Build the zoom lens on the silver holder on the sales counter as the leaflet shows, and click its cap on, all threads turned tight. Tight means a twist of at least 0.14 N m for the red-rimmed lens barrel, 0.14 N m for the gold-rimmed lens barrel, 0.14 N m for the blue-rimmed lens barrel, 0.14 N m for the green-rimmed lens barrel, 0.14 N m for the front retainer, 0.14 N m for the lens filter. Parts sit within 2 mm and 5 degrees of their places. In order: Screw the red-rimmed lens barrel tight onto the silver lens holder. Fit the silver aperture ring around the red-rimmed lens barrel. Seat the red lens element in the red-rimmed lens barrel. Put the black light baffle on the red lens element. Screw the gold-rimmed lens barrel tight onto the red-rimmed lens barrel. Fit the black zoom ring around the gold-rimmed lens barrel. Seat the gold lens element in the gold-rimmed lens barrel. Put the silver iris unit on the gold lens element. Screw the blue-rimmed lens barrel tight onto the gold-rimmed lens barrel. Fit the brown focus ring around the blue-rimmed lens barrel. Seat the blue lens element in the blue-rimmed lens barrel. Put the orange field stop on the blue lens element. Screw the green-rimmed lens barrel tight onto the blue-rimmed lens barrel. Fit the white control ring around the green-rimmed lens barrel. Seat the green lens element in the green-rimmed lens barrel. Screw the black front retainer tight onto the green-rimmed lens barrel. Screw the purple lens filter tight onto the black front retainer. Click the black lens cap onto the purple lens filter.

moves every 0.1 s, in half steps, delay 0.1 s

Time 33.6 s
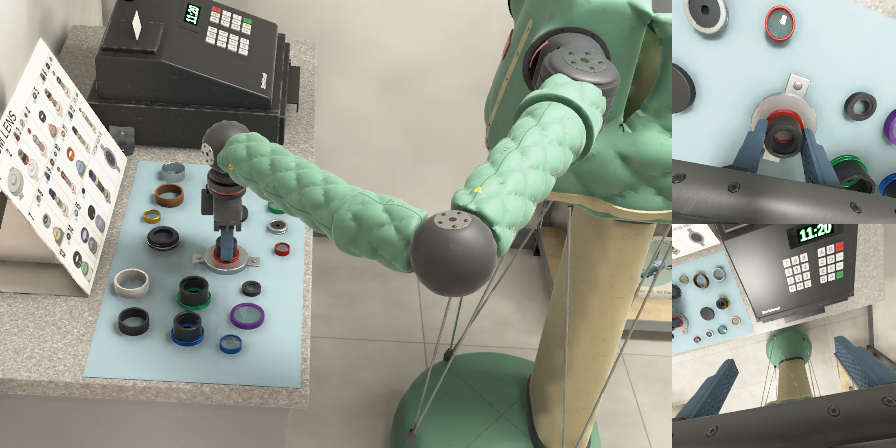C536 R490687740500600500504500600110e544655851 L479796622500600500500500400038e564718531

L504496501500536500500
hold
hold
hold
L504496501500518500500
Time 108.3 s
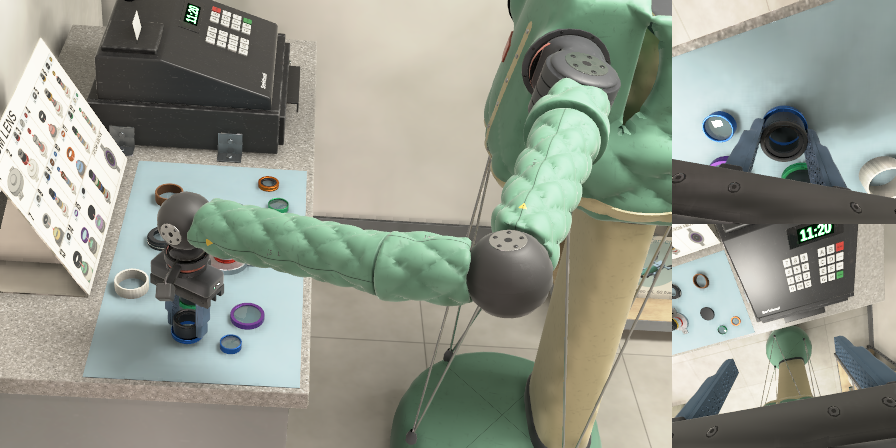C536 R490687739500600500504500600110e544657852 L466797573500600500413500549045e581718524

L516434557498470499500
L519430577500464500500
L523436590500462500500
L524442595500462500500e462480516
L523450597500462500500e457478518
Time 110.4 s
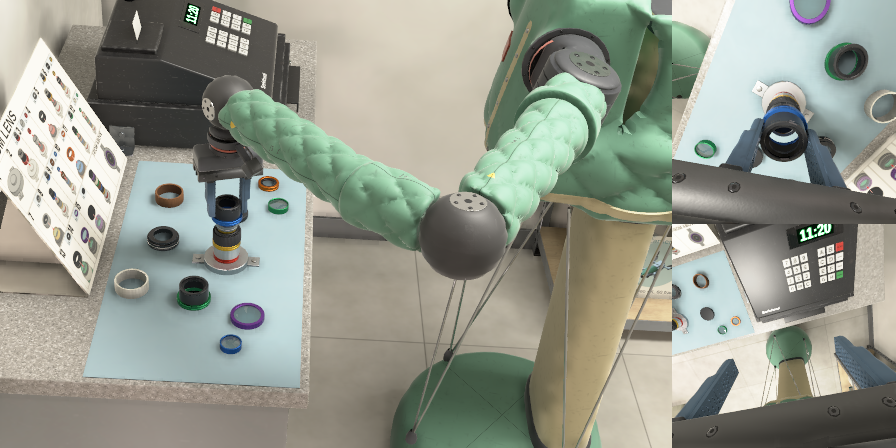C536 R490688740500600500504500600110e544656851 L478775623500600500405500469045e566710531

L504506501
L503506503
L503508503
L501508502
L501506502
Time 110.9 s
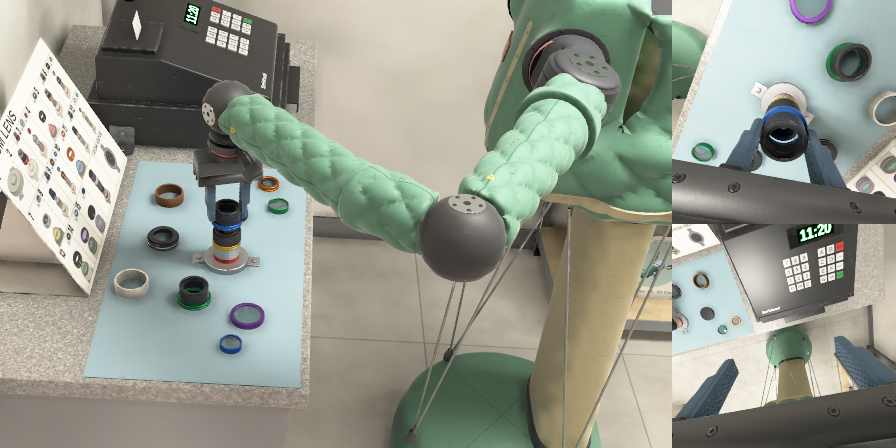C536 R490687740500600500504500600110e544656851 L478777622500600500405500469045e566710531

L503506503
L503506503
L502506501
L502506501
hold
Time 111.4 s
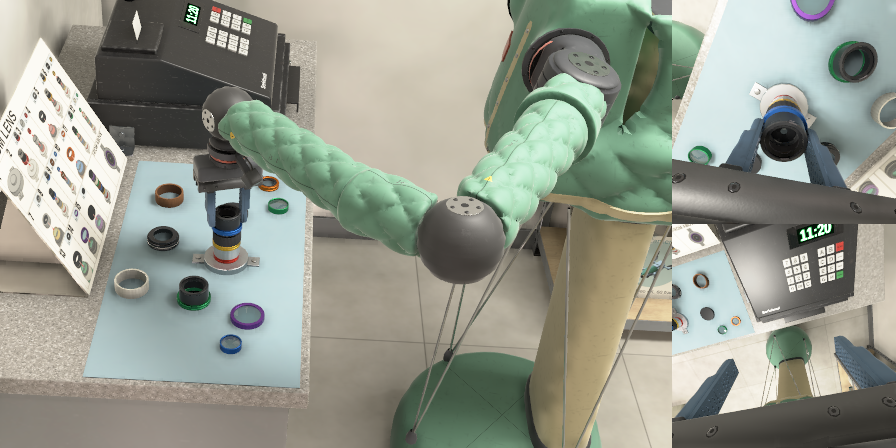C536 R490687740500600500504500600110e544656851 L478780622500600500405500469045e565711531

L501500502
hold
hold
L502500501500544500500e488498507
L502500501500590500500
L501500502500608500500e488498507
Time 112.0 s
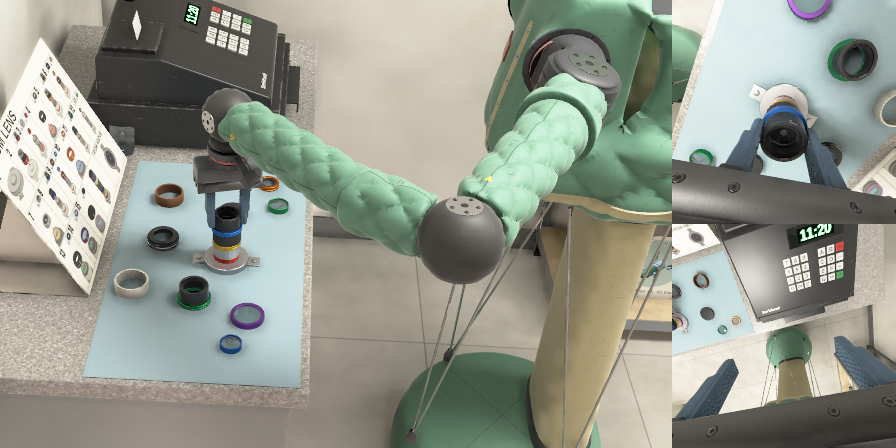C536 R490687740500600500504500600110e544656851 L478781622500600500402500480045e565711531

L501500502498612499500
L501500502500610500500
L501500502500612500500e491502503
L501500502500612500500
L501500502500610500500e488498507
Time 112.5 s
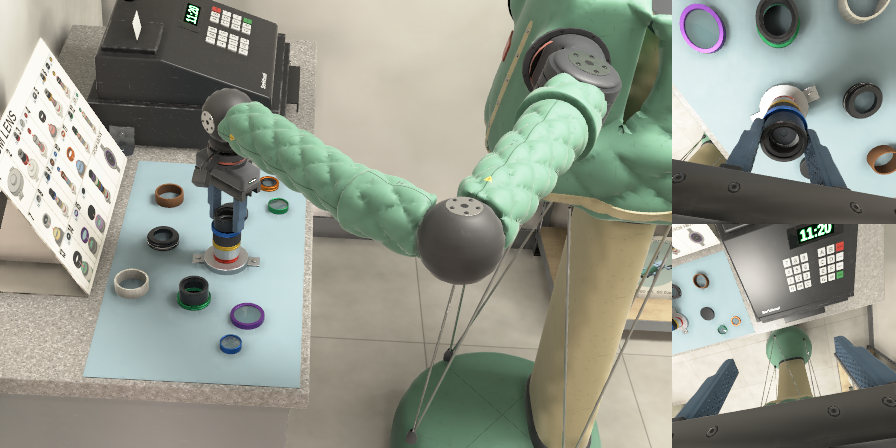C536 R490687739500600500504500600110e544656851 L478781622500600500430500572045e565711531

L501500502500612500500
L501500502500614500500
L501500502500610500500e488500507
L501500502500612500500
L501500502500612500500
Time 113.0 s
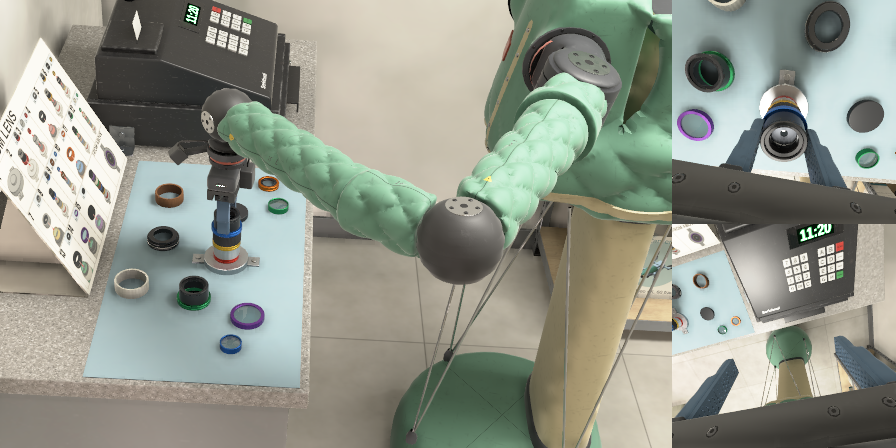C536 R490687740500600500504500600110e544656851 L478781623500600500523500597045e565711531

L501498502500610500500e488500507
L501498502500610500500
L501498502500612500500
L503498503500614500500e488500507
L503498503500610500500
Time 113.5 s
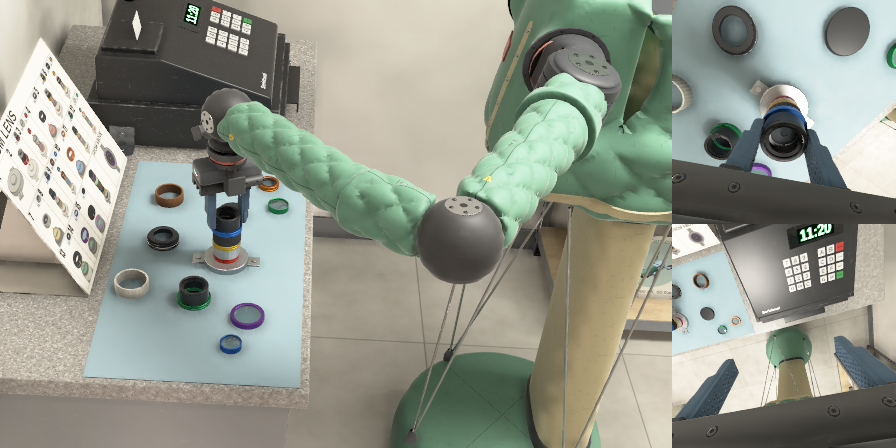C536 R490687740500600500504500600110e544656851 L478781623500600500595500532045e565712531

L503498503500612500500
L503498503500608500500e488504507
L501498502500612500500
L501498502500612500500e488498507
L501498502500610500500
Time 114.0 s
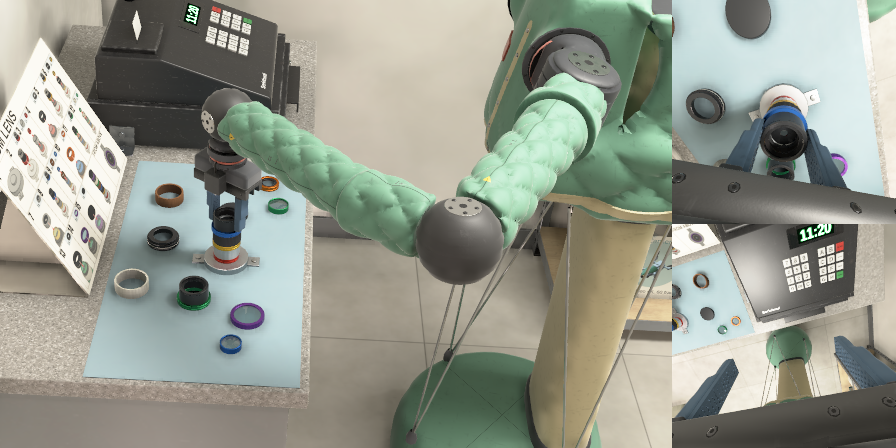C536 R490687740500600500504500600110e544656852 L478781623500600500577500437045e565712531

L503498503500610500500
L502498501500608500500e490500505
L502498501500610500500
L501498502500612500500
L501498502500602500500
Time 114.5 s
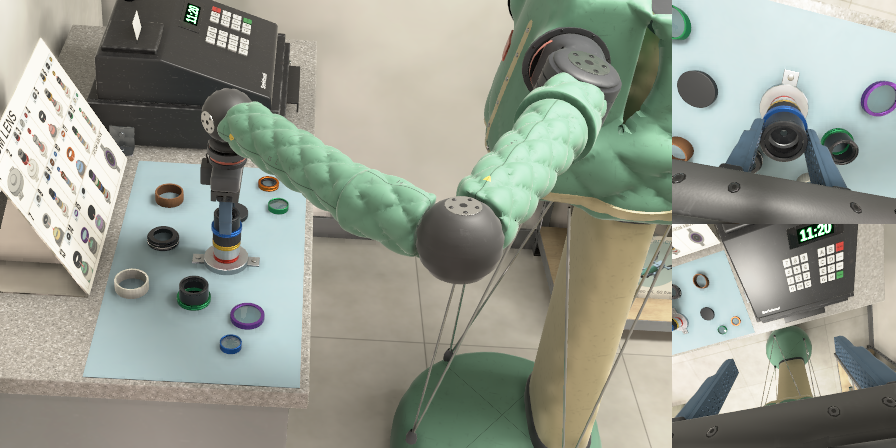C536 R490687740500600500504500600110e544656852 L479781622500600500488500401045e565712531

L501498502500564500500e488498507
L501498502500524500500
hold
hold
L501496502500500500500
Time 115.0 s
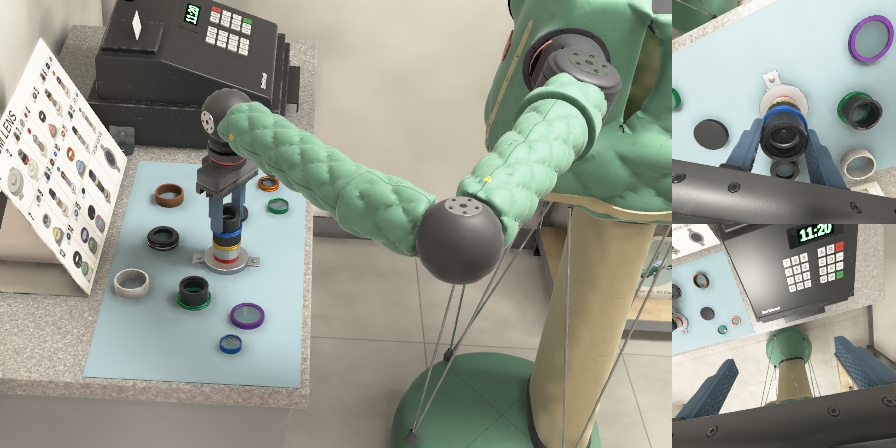C536 R490687740500600500504500600110e544656851 L478781622500600500442500419045e565712531

hold
hold
hold
L501496502500500500510
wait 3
L504498501500496500500
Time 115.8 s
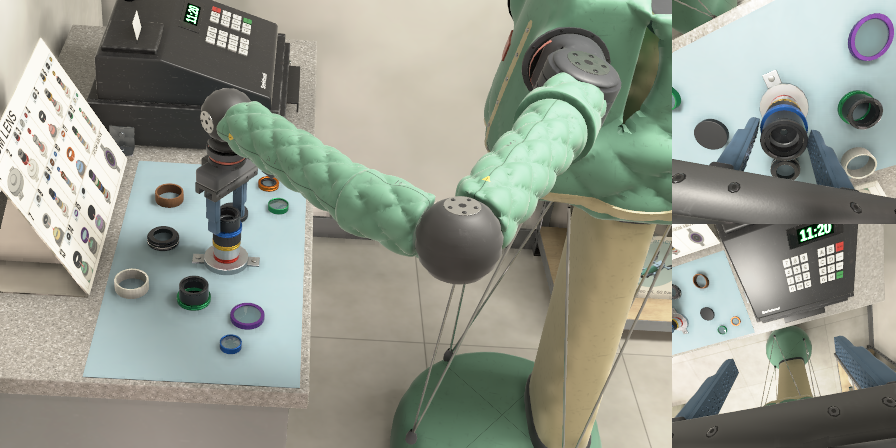C536 R490688740500600500504500600110e544656852 L478781623500600500442500419055e565712531

L504498501499464502500
L504498501499426502500
L503496503500404500500e488498507
L501496502500398500500
L501496502500396500500
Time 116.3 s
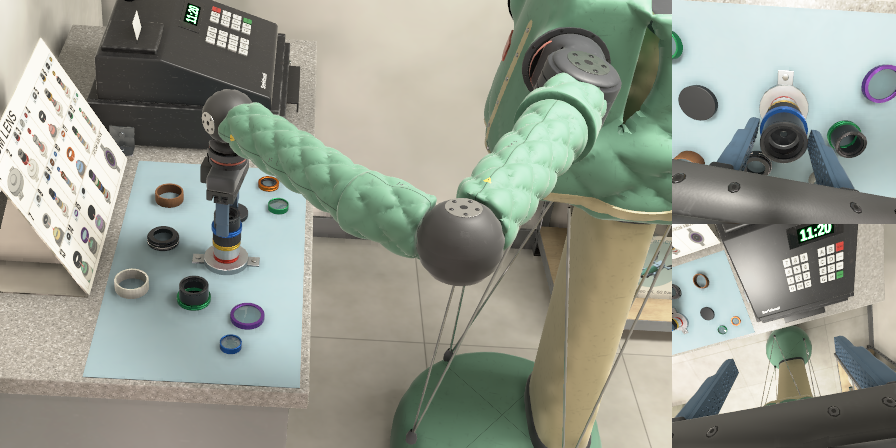C536 R490687739500600500504500600110e544656852 L479781623500600500492500400055e565712531

L504498501500396500500e490500505
L501496502500398500500
L501494502500398500500
L503496503498398499500e488500505
L504498501498396499500
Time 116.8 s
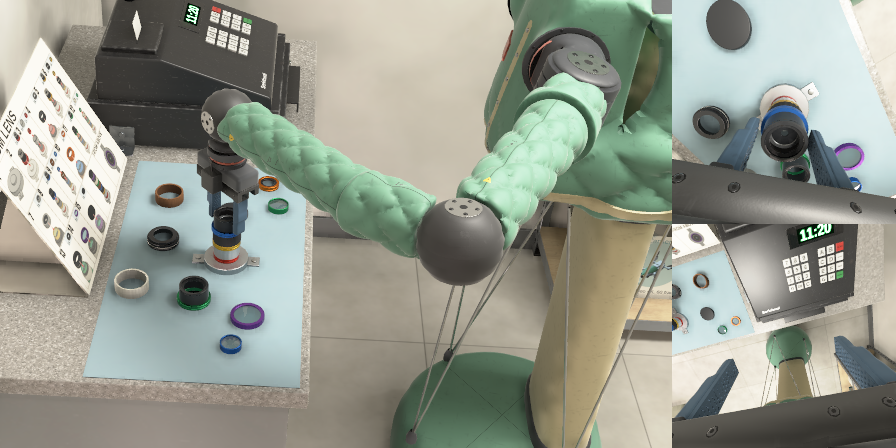C536 R490687740500600500504500600110e544656852 L478781623500600500576500435055e565712531

L501496502499396502500e488500507
L501496502499396502500
L501496502500396500500e488494507
L504498501500398500500
L502496501500396500500
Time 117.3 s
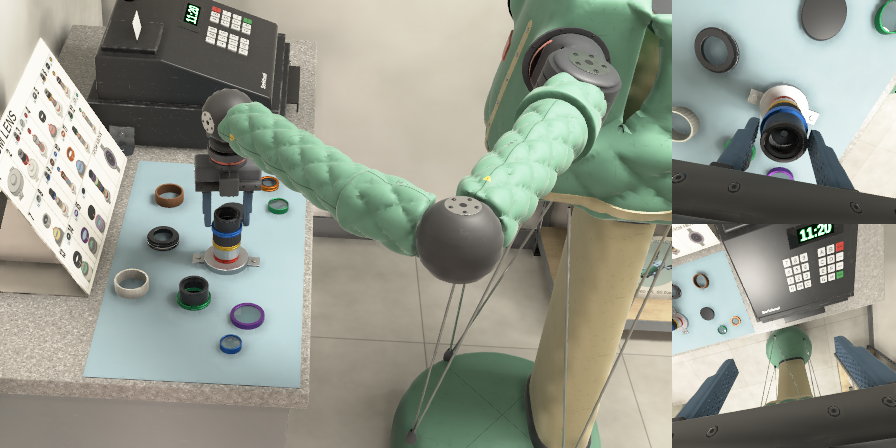C536 R490688740500600500504500600110e544656852 L478781623500600500597500523055e565711531

L502496501500398500500
L501496502500400500500e485498508
L503496503500396500500
L503496503500396500500
L504498501500400500500e490500505
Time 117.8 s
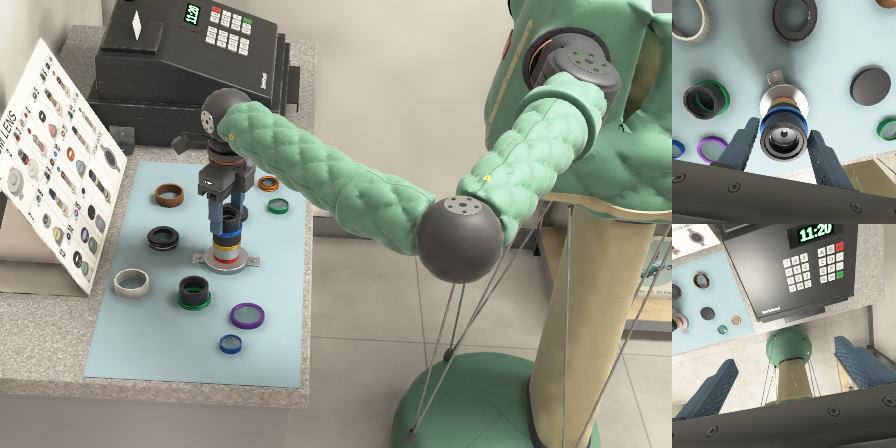C536 R490687740500600500504500600110e544656852 L478781623500600500538500592055e565711531

L501496502500432500500
L501494502499472502500
hold
L504496501500500500500
hold
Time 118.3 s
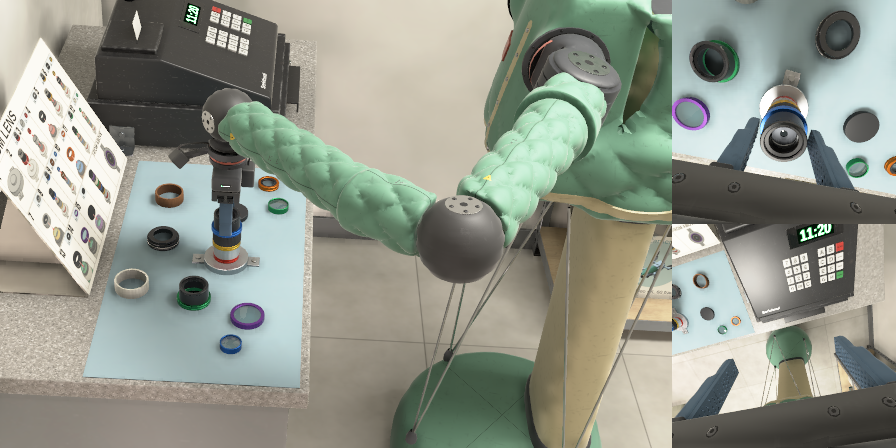C536 R490687740500600500504500600110e544656851 L478781623500600500499500600055e565711531

L501498502500500500486
hold
hold
hold
L503496503500504500500
L503496503500534500500
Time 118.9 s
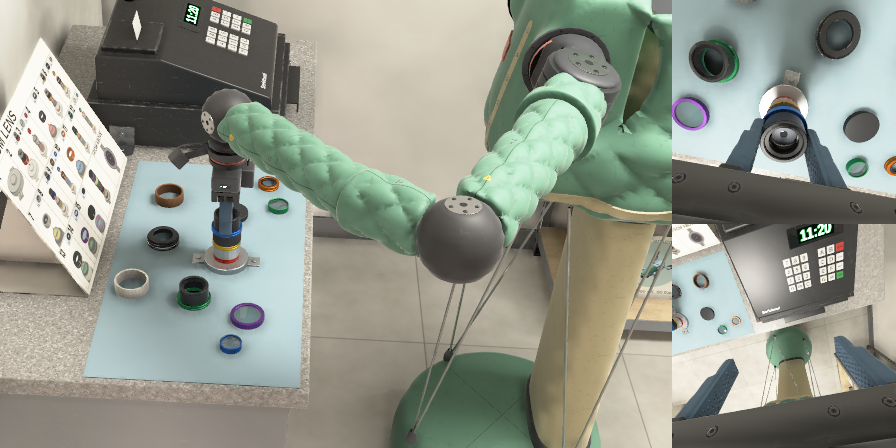C536 R490687740500600500504500600110e544656851 L478781623500600500499500600045e565711531

L503496503500574500495
L503496503500598500500e488498507
L503496503500602500500
L503496503500602500500
L503496503500604500500e488502507
